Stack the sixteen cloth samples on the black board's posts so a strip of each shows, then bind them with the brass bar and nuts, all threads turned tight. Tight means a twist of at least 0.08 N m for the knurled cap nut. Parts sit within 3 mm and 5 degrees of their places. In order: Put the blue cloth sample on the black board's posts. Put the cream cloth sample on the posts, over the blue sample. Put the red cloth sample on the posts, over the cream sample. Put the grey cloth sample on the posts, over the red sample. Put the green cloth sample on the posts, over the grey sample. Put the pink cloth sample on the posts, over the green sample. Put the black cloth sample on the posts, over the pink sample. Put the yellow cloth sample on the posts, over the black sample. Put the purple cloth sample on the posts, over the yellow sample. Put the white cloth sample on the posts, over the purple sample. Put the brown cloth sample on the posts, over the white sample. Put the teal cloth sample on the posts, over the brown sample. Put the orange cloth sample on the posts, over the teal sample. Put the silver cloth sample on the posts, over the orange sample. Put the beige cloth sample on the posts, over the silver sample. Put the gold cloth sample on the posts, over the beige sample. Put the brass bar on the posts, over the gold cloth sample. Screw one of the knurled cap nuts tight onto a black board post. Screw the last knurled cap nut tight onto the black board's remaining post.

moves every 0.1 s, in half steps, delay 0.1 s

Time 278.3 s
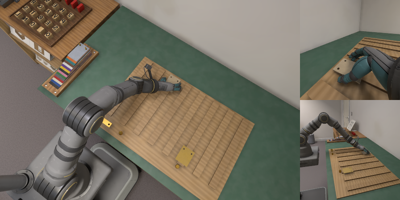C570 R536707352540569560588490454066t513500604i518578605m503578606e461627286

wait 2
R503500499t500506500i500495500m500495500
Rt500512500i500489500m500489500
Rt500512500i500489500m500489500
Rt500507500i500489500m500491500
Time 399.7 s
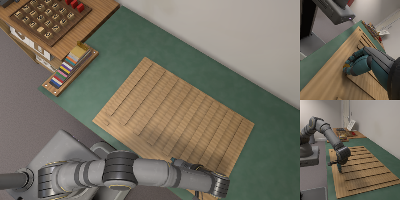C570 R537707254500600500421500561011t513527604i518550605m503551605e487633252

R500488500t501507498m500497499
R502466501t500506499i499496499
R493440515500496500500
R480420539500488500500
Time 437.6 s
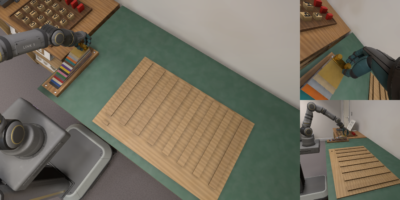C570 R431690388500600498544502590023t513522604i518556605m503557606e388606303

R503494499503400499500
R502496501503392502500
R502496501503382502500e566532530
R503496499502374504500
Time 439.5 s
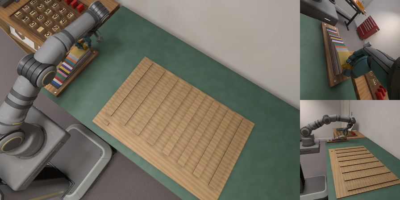C570 R432689387500600500400500493023t513522604i518556605m503557605e417637326

R500498500500490500500i500494500m500494500
Rt500504501i500494500m500494500
R501500498i500494500m500496500
R501500498500506500500t500501500i500498499m500498499
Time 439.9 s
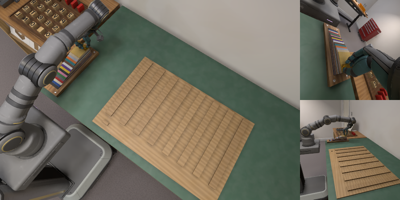C570 R432689387500600500401500488013t513526604i518551606m503551606e417639327

R500500500500542500500t500504498i499496498m500497498
R500500500500584500500t501509497i499494498m500496498
R500498500500616500500t501508497e473394427
R500498500502628501500t501508498i499494498
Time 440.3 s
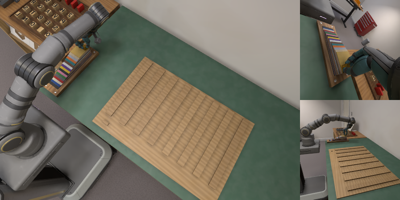C570 R432689388500600500400500509010t513527604i518549606m503550605e416632323

R500498500502632501500t501509497i499494497
R500498500502632501500t501511496i500493497
R500498500500630500500t501511497i500494498
R500498500500628500500
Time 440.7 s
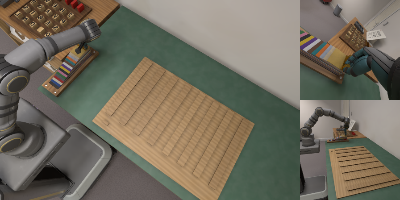C570 R431689388500600500444500583009t512528604i518548605m503550605e404612308

R502498501500622500500t502510497m501496498
R503500499500614500500
R502500501500604500500
R502500501501596498500
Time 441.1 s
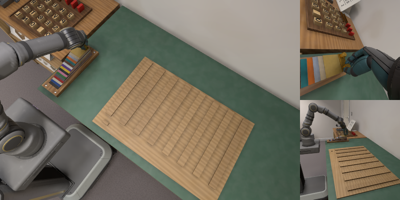C570 R431689388499600500514501599009t512529604i518549606m503551606e393607302

R501500503501588498500
R501500503498590499500
R502500501498596499500
R503498502497606498500
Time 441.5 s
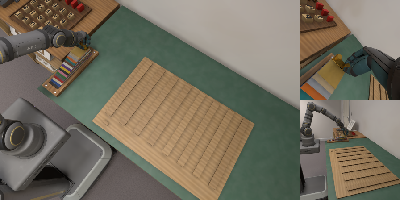C570 R431689388498600500564501577009t512529604i518549606m503551605e382607306

R503498502498616496500e411548574
R506498501498624496500
R504496500498628496500
R504496500498630496500
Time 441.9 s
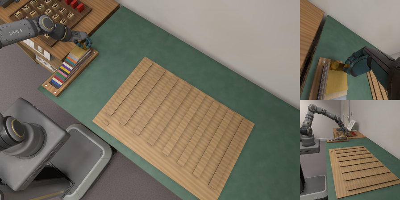C570 R432689388498600501596502526009t513528604i518549606m503550605e371613316

R504498500497630498500
R503498499498630499500
R504498498498628499500
R502498497499616502500
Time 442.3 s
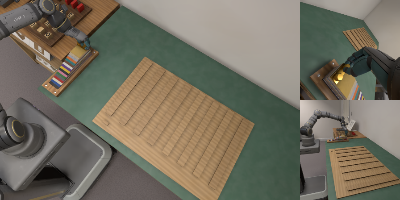C570 R432689389500600501581500441009t512528604i518548605m503550605e372633336

R502498497499576502500
R502498497499536502500
Rt503509498
Rt504506499i499496499m500496499
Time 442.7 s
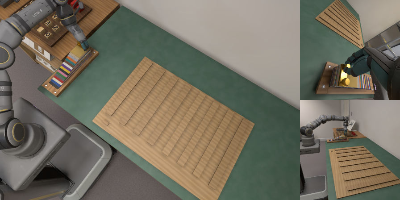C570 R432689388500600501549500413009t511528604i518548605m503550605e380640340

R501498498t504508498
Rt503505498i499497499m500497499
R501498498500506500500t500502499i500499499m500499499
R501498498500500500500t499499500i500501500m500501500
R500498500500464500500t499499500i500502500m500502500
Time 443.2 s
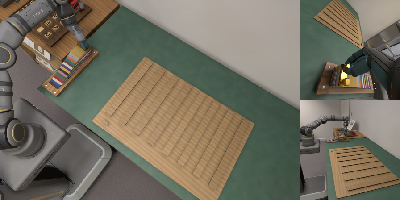C570 R432689388500600500547500412011t512527604i518548605m503551606e381641341

R499498502500424500500t500498500i500502500m500502500
R497498501500398500500t500498500i500503500m500503500
R498498499500388500500t500496500i500507500m500505499
R498498499500386500500t501497500i500506500m500504499
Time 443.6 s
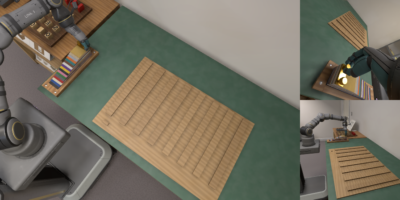C570 R432689389500600500574500433015t511525604i518551605m503553606e373633336

R497500498500396500500m500502500
R498502496501430498500
hold
R502502497
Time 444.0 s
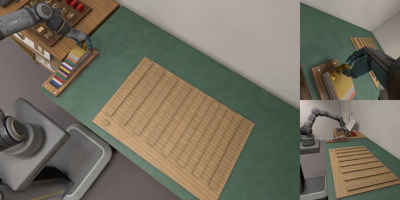C570 R432689388500600500599500488022t512522604i518556605m503557605e367620324

hold
hold
hold
Rt501504500i500496500m500495500
R500498500i500495500m500494500
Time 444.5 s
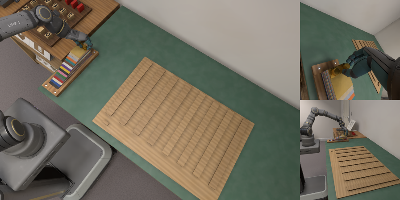C570 R432689388500600501600500492022t512522604i518557605m503557606e367619323

Rt500504500i500495500m500494500
Rt500504501i500495500m500494500
R501500498t500503500i500495500m500494500
Ri500499500m500498500
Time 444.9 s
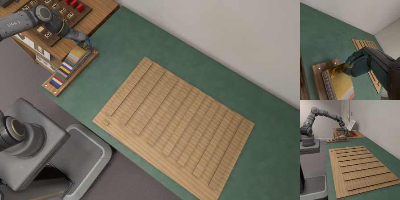C570 R432689388500600500600500492012t513526605i518551606m503550606e367619323

Rt501507498i499495498m501497498
Rt501516494i499489495m501495496
Rt502523490i499484493m501492495
hold
R503498499500510500500t502522491i498484494m500492497
R503498499500544500500
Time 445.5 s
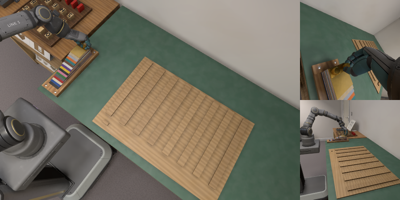C570 R431689388500600500600500490008t513529604i519550605m504548605e367619323

R504498500499578502500
R504500498499600502500
R504500498499606502500
R503500495500606500500t507523491m501491496
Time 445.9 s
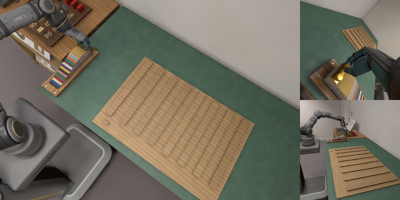C570 R432689388500600500586500449008t509529604i518548605m503548606e368627330

R503500495500596500500
R501500494499564502500t510523490i499487494
hold
Rt512524490
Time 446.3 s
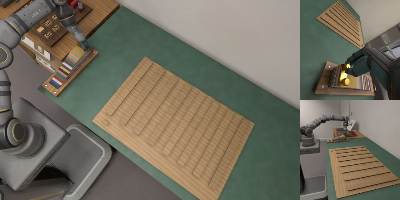C570 R432690388500600500550500414007t507528604i519547605m503549606e379639340

R500498496500502500500
R502498497
Rt512524489
hold
R502498497500502500500t509516494i498491496m500494497
R502498497500506500500t502504499i499498499m500499499
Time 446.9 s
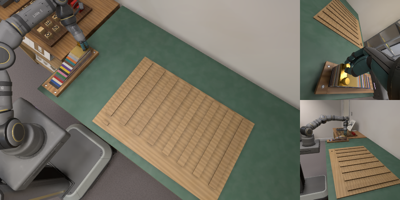C570 R432690388500600500549500413007t508529604i520547605m503548606e380640340

R502498497500498500500t500499500i500501500m500501500
R504498498502464501500t500499500m500502500
R503498499502424501500t500498500i500502500m500502500
R500498500500398500500t501498500i500502500m500503500
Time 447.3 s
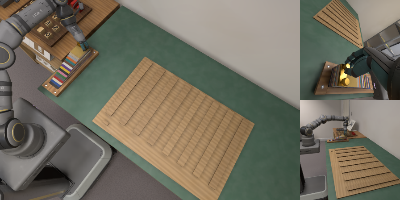C570 R432690388500600500552500415011t507526604i520549605m503549606e379639340

R498498499500388500500t502495500i500507500m500508500e431420433
R498498499501386498500t504496500i499506500m500507500
R498500499501396498500t504498501i498505501
R498500499501432498500m501501500
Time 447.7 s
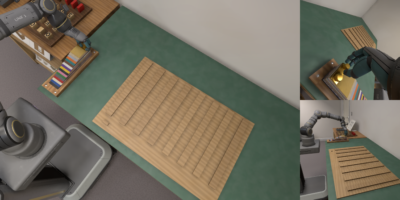C570 R432689388500600500595500470022t510522604i520555605m503556605e366622326

R499500502500468500500i498501500
R499500502
R502500501500498500500
Rt501500500
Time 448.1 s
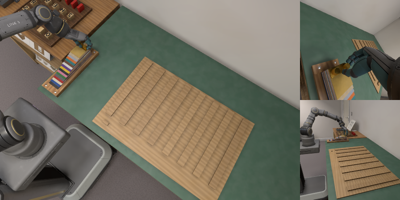C570 R431689388500600500600500491023t512522605i518556605m504557605e366620323

hold
Rt501506500i500496500m500496500
Rt500507500i500495500m500495500
Rm500495500
Rt500506500i500495500m500494500
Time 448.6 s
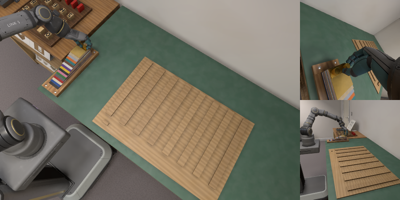C570 R431689388500600500600500492016t513526605i517554605m504554606e366619323

Rt500501500i501500500m500494500
Rt500504499i500498500m500499500
R501500498t501513495i500493497m500497497
Rt502521492i499488496m500495497
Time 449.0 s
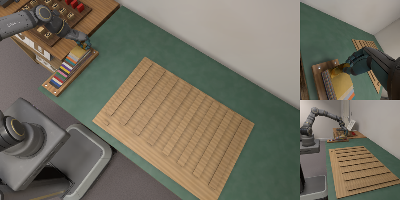C570 R431689388500600500600500492011t513528605i518552606m504550606e366619323

R503500499500510500500t502519493
R504498498500544500500
R506498499500578500500t501518493i499488495m500494497
R504498498500600500500t502519493
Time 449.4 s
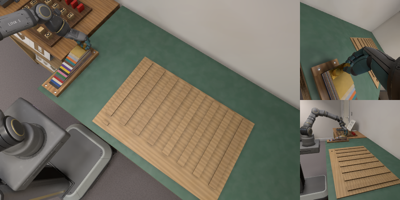C570 R432689388500600500596500471009t512529604i518551605m503550605e366624328

R504498498500606500500
R505498496500606500500t506522491i499488495m501492496
R503498495499596502500t508524490i498487495
R501498494499564502500t511524490m501491496
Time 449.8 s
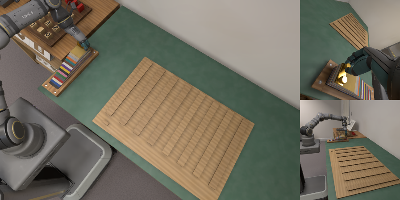C570 R432690388501600500560500420007t506530604i519548604m504551605e376637339

Rt513524490
Rt515524490
hold
Rt516525489
R500498493502504501500t511517494i499493497m500494497
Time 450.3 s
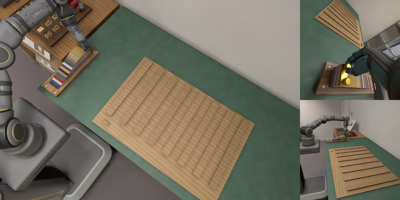C570 R432690388500600500550500413007t505530604i518547604m504550605e380640340

R500498493502508501500t503504499i500498499m500499499
R499498494500502500500t500499500i500501500m500501500
R499498497500464500500t500499500i500502500m500502500
R500496500500424500500t500499500i500502500m500503501
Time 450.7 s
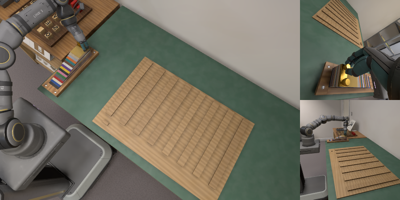C570 R432690388500600500548500412010t504527604i519548604m504551605e380640340

R498496499500396500500t500499500i500502500m500503501
R498498499500388500500t503494500i500506500m500506500
R498498499500386500500t506494500i499508501m500504500
R498500499500396500500t506496500
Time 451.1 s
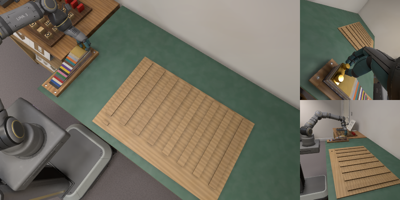C570 R432689388500600500589500454018t506524604i519553604m504555605e369629333

R498500499501430498500t505499500i499502500
Ri500499500
Ri500499500
R502500501500498500500
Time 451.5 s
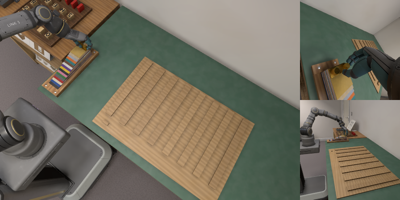C570 R431690388500600500600500492023t512522604i518557605m504557605e366619323

Rt501500500
hold
R501498498t501503500i500497500m500496500
Rt500504500i500496500m500495500
Ri500495500m500495500
Rt500504500i500495500m500495500
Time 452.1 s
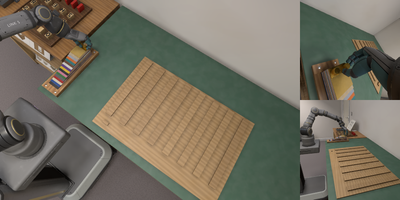C570 R431689388500600500600500492018t513524604i518554605m504554605e367619323

Ri500495500m500495500
Rt500503500i500501500m500495500
Rt500501499i500497499m500499499
Rt501510497i499492497m500497498
Rt502516494i499487495m500495497
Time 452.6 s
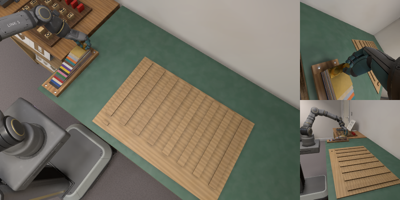C570 R431689388500600500600500492012t513527604i518552606m504549606e367619323

Ri499488496
R501500498500512500500i499488496
R503498499500544500500t502515495
R503498499500578500500m500495498
R503500499500598500500i499487495
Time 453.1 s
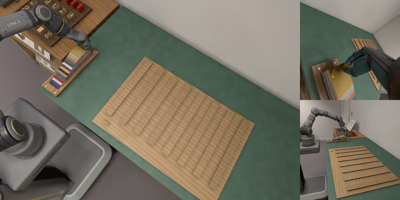C570 R431689388500600500599500484009t512528604i518551605m503548605e366621325

R504500498500606500500t504517494
R504500498499606502500t505515495i499490496
R503500495499596502500t507516494i498489496m501494497
R503500495499564502500t510519493i498489495m501493497
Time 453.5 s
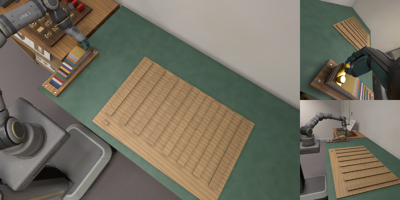C570 R432689388501600500565500424007t507529603i519548605m503549605e376637339

Rt512521492i498488495m501492496
Rt514522491
R499498497
Rt515522491
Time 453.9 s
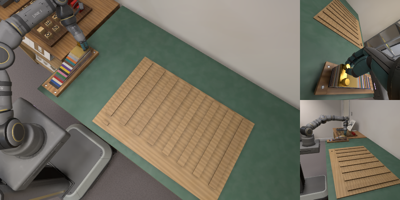C570 R432690388500600500549500413007t506529603i517548605m504548605e380640340

R501498498502502501500t510514496i500492497m500495498
R501498498502508501500t502503499i500498499m500499499
R501498498500500500500t499499500i499500500m500501500
R501500498500464500500t500498500i499501500m500502500
R500498500500424500500t500498500i499502500m500502500
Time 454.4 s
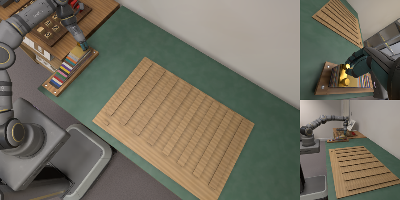C570 R432689388500600500548500412010t504527603i518549605m504549605e380640340

R498498499500398500500t501498500i500502500m500503500e421428446
R498498499500388500500t502496500i500505499m500506500
R500498500500386500500t505496501i501506500
R498500499500396500500t506497501
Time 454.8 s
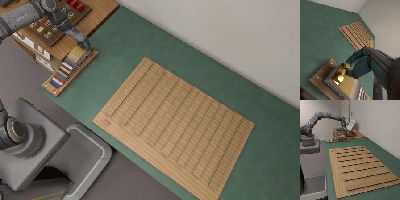C570 R432689388499600500589501454017t506524603i517553605m504553605e369629333

R498500499501430498500t505499501i500502501m500502501
hold
Rt502500500
Rt501500500
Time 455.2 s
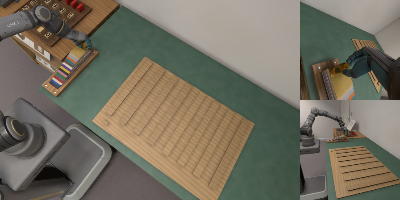C570 R431689388500600500600500492022t511522604i518557605m504556605e366620323

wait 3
R503500499
hold
hold
R503498499t501503500i500495500m500495500
Rt501504500i500494500m500494500
Ri500494500m500494500
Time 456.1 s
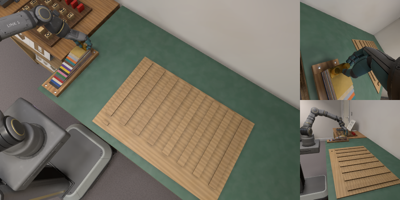C570 R431689388500600500600500492017t513524604i517553606m504553606e366620323

R503500499t500504501i500496500m500494500
Rt500503500i500499499m500494499
Rt500499500m500494499
Rt500507498i500493498m500498499
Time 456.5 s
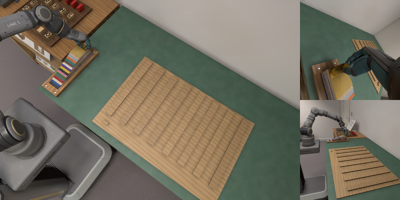C570 R432689388500600500600500492012t513526605i518552606m503548606e366620323

Rt501515495i499487497m500496498
R501500498500510500500t502518494i499486496m500495497
R503500499500544500500
R504500498500578500500t502518494i499486495m501494497
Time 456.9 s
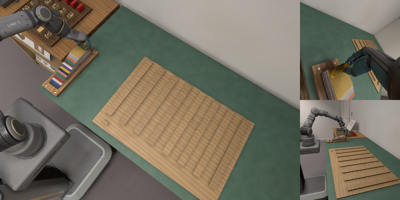C570 R432689388500600500599500484009t512527604i518550606m503547605e366621325

R503500499499600502500t503519493i499486494
R504500498499606502500t505521492i499485494
R504500498499606502500t507522491m500493497
R502500497500596500500t509523491m500492496
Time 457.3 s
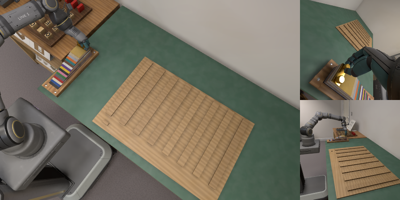C570 R432689388500600500571500429008t507528604i517547605m504548605e373634337

R500500496499562502500t511524490i499487494m500491496
R499498494499530502500t514524490m501490495
Rt516524490
Rt518524490i500490495
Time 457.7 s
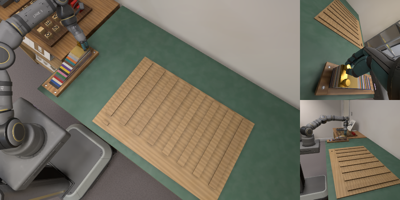C570 R433690388500600500549500413006t503528603i517545604m503548605e380640340

R499498497
Rt511516495i500491497m500494498
R503498499500506500500t501503499i498497499m500499499
R503498499500500500500t498499500i498500500m500501500
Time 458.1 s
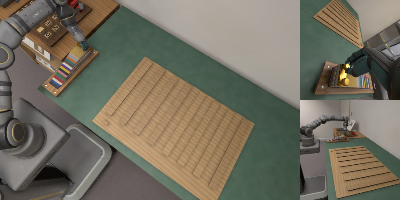C570 R432690388500600500549500413007t506528603i519548605m504547605e380640340

R503498499502464501500t498498500i499500500m500502500
R500498500502424501500t500498500i499501500m500502500
R498498499500396500500t501498500i499502500m500503500
R498500499501388498500t503494500i499507499m500507500
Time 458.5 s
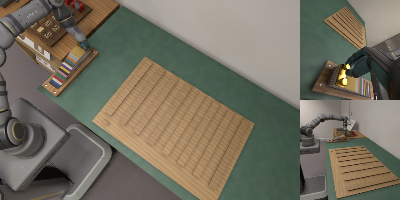C570 R432689388499600500574501433013t504525603i517550606m504550605e372633336

R498500499501386498500t505496501i500508499
R498500499500398500500t506498501i501506500
R498500499498430499500t505500501
Rt504501500i501500500
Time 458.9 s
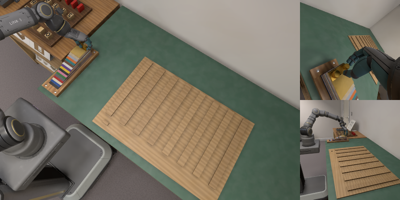C570 R432689388499600500599501483023t509521604i517557605m504556605e367622326

hold
Ri500499500
Rt501500500
Rt501503500i500498500m500496500
Rt501504500i500496500m500495500
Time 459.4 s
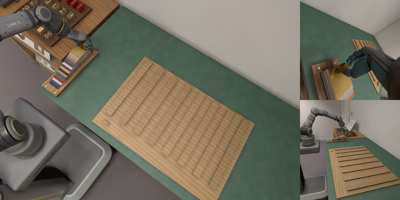C570 R432689388500600500600500492022t512522604i517556605m504556605e366620323

Rt500504500i500496500m500495500
Rt500504500i500496500m500495500
Rt500504500i500496500m500495500
Rt500499500i500497500m500495500
